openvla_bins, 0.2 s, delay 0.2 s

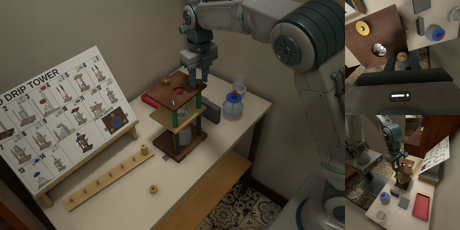R 86 -111 897, 6 71 70, 82 -43 37, 37. Camera 844, -7 -71 -70

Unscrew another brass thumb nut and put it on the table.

128 128 127 128 128 128 85
